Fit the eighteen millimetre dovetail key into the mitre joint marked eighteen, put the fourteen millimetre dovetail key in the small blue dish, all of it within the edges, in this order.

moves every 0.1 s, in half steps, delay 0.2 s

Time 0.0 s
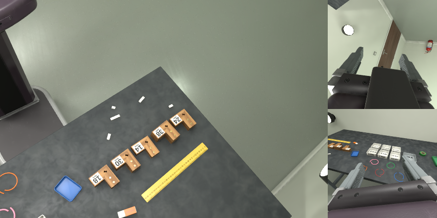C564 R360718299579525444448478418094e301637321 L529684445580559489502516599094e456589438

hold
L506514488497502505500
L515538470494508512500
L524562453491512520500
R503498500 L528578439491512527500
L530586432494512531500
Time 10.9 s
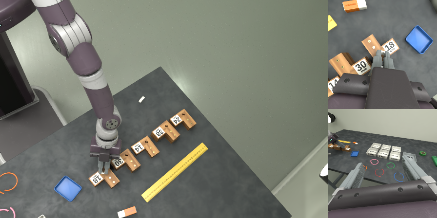C564 R360718299579525444448478418094e301637321 L499772312498586450400500504009e473667373

L501506502
L501504502
L500504503
L500498503
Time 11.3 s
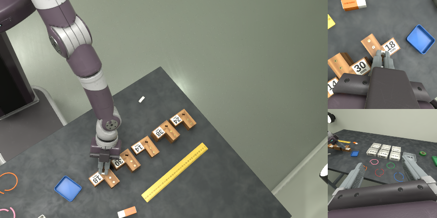C564 R360718299579525444448478418094e301637321 L499773311498586449400500504009e473669373

hold
hold
hold
hold
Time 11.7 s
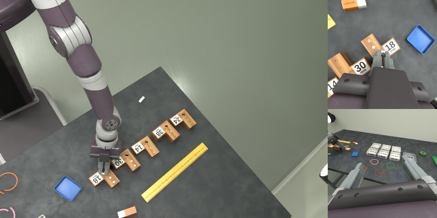C564 R360718299579525444448478418094e301637321 L499773311498586449400500504009e473669373

hold
L500498503500502500510
hold
hold
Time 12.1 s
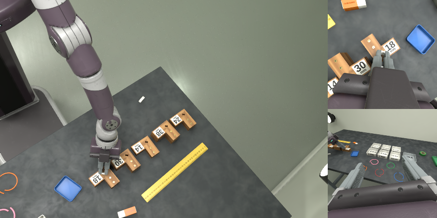C564 R360718299579525444448478418094e301637321 L499773311498586450400500505019e473669373

hold
hold
L500494503
L500490497
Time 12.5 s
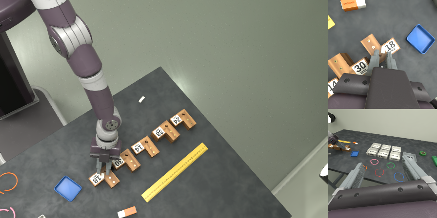C564 R360718299579525444448478418094e301637321 L499773312497586450400500505019e473669373

L500486487
L501486482
L499490483
L500494487
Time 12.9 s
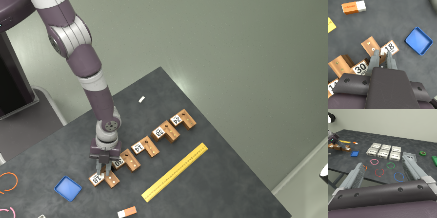C564 R360718299579525444448478418094e301637321 L499771309498586450400500505019e473667371

hold
hold
hold
hold
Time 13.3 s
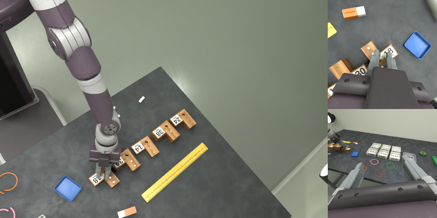C564 R360718299579525444448478418094e301637321 L499770307497586450400500505019e473667370

L498498501500500500481
hold
hold
hold
hold
